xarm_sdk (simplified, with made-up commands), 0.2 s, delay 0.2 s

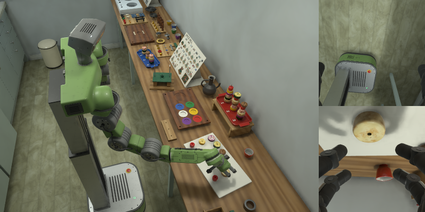R 674 -405 936, 56 11 -82, -19 98 0, 59, tips 19 -38 147, 18 37 147, -18 37 146, -18 -37 146. L 95 749 1009, 0 0 -100, 100 10 0, 126, tips 18 74 147, 18 -74 147, -18 -74 147, -18 74 147. Base. Camera 103 -976 2141, 20 68 -71, 96 -28 0
right.set_servo_cartesian([673.7, -404.8, 936.2, 179.8, 35.1, -169.4])
right.set_gripper_position(399)
right.move_thumb(18.9, -37.8, 146.6)
right.move_index(18.4, 37.3, 146.8)
right.move_middle(-18.4, 36.9, 146.3)
right.move_ring(-18.4, -37.3, 146.4)
left.set_servo_cartesian([95.4, 749.3, 1008.5, 180.0, 0.0, 95.5])
left.set_gripper_position(850)
left.move_thumb(18.4, 74.0, 146.6)
left.move_index(18.4, -74.0, 146.6)
left.move_middle(-18.4, -74.0, 146.6)
left.move_ring(-18.4, 74.1, 146.5)
base.move(0.0, 0.0, 0.0)

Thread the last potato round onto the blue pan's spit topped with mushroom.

right.set_servo_cartesian([676.9, -404.4, 930.5, 180.1, 35.2, -169.4])
right.set_gripper_position(401)
right.move_thumb(18.9, -37.6, 146.3)
right.move_index(18.4, 37.4, 146.5)
right.move_middle(-18.4, 37.2, 146.3)
left.set_servo_cartesian([95.0, 749.8, 1008.1, 180.0, 0.0, 95.5])
base.move(0.0, 0.2, 0.0)
